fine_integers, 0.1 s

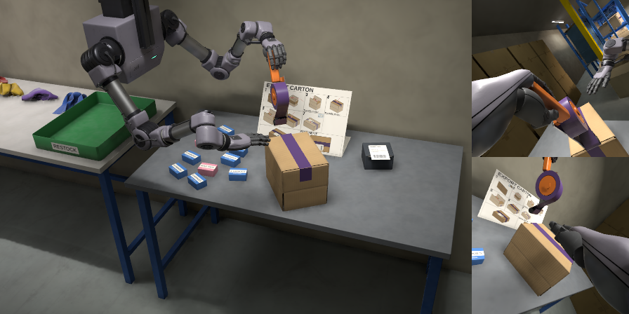R 614 -144 1020, 16 30 -94, 45 83 34, 30, tips 56 104 74, 30 143 97, 5 154 102, -20 145 97, -44 122 85. L 570 209 1233, 38 -46 -80, -54 59 -60, 16, tips 15 -35 124, 22 -65 125, 5 -66 125, -12 -60 122, -31 -61 109. Base. Camera 1409 -1553 2043, -43 73 -54, 88 47 -7
61429,-14441,101968,7414,29196,5152,2962,5594,10371,7437,3026,14304,9746,500,15364,10225,-2012,14484,9724,-4431,12219,8506,57007,20912,123269,-10031,26168,-8743,1594,1535,-3456,12382,2207,-6504,12541,500,-6597,12546,-1194,-6017,12173,-3109,-6147,10909,0,0,0

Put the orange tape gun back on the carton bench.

61460,-14423,101961,7414,29194,5155,4084,7794,8271,8437,3026,14004,9946,500,15064,10325,-2012,14384,9824,-4412,12235,8493,57032,20923,123411,-10004,26103,-8855,89,2194,-6945,10680,2006,-4591,11830,500,-5510,12058,-1197,-5955,12170,-3118,-6089,10910,1,-6,-1
